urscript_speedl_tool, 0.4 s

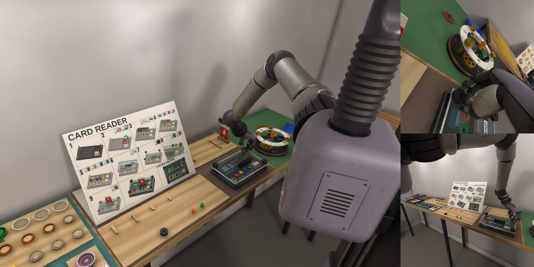R 239 685 1005, 2 100 0, 92 -1 40, 7, tips 6 30 103, 21 53 106, 5 46 102, -9 36 47. Base. Camera 724, 3 52 85, 100 -6 0

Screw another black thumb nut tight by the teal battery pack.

speedl(in_tool([-0.001, 0.001, 0.002, -0.01, 0.01, 0.33]), a=5)
rq_move(253)
set_thumb([0.000, 0.004, -0.001])
set_index([-0.001, -0.002, -0.002])
set_middle([0.000, 0.000, 0.000])
set_ring([0.000, 0.000, 0.000])
set_base([0.000, 0.000, 0.000])
